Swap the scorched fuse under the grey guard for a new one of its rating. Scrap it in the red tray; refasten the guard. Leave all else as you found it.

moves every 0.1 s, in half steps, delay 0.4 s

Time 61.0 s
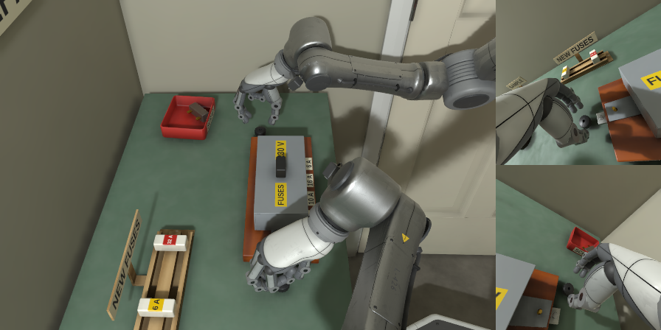C545 R500665454501600499406501534044t514521634i526581635m507581635r489544571e609635443 L508668351500600500597500524043t514479634i525420636m507419635r489456571e521617270

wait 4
R500498498
hold
hold
hold
R502504500t500503500i499498500m499497500 L500506500t500498501i500503500m500503500
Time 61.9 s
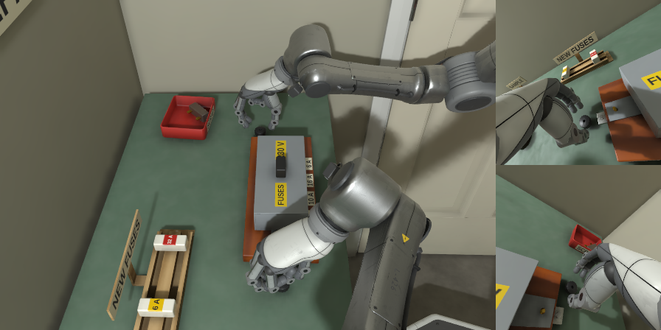C545 R500668454500600500406500535044t514521634i526581635m507581635r489544571e610636442 L508668351500600500597500525043t514479634i525420636m507419635r489456571e521617269

R504510499500500502500t501505500i499495500m500495500 L498512500t501496501i500505500m500505500
R504516499m500495500 L498516500500500498500t501496500i500505500m500505500
R502516500t501504500i500496500m500495500 L500516498t501494500i500505500m500505500
R500514500t501504500i500496500m500495500 L502514498t501495500i500505500m500505500
R500510498i500496500m500495500 L502512498t501496500i500506500m500505500
R502506498t501504500i500496500m500495500 Lt501495500i500506500m500505500
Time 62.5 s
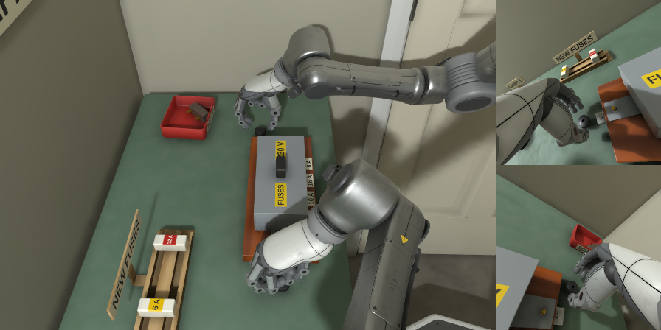C545 R500669454500600500406500535039t514523634i525579635m507579635r489544571e610636442 L508670351500600500597500524039t514477634i525422636m507422635r489456571e521618270

Rt501504500i500496500m500495500 Lt501495500i500506500m500505500
Ri500496500m500495500 L502498500i500506500m500505500
Rt500499500i500496500m499500500 Lt500499499i500502499m500501499
Ri500496500m500501500 Lt501492497i499503498m500503498r500500499
R502496500i500496500 L502498500t502484495i499505497m500505497r500500497
